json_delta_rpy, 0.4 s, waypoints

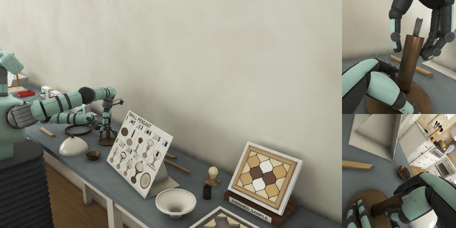R 539 -213 104, 0 0 -100, -79 -62 0, 30, tips 14 18 104, 18 61 106, 3 61 106. L 537 -211 27, -38 -76 -53, -86 50 -10, 81, tips 15 8 102, 18 -89 104, 3 -90 106. Base. Camera -414 -1763 845, 65 68 -35, 72 -69 0

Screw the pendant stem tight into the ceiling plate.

{"right": {"position": {"x": 1.5, "y": 0.4, "z": 0.1}, "rotation": {"roll": 0.0, "pitch": 0.1, "yaw": 54.2}, "grip": 0.38, "thumb": {"thumb_x": -0.9, "thumb_y": -0.1, "thumb_z": 0.0}, "index": {"index_x": 0.0, "index_y": 0.4, "index_z": 0.0}, "middle": {"middle_x": 0.0, "middle_y": -0.3, "middle_z": 0.0}}, "left": {"position": {"x": -0.1, "y": 0.2, "z": -5.5}, "rotation": {"roll": 0.7, "pitch": 0.5, "yaw": 0.0}, "grip": 0.87, "thumb": {"thumb_x": -5.3, "thumb_y": -2.4, "thumb_z": -0.1}, "index": {"index_x": -0.1, "index_y": -0.1, "index_z": 0.3}, "middle": {"middle_x": -4.2, "middle_y": 10.3, "middle_z": 0.7}}, "base": {"forward": 0.0, "left": -0.1, "turn_left": 0.0}}
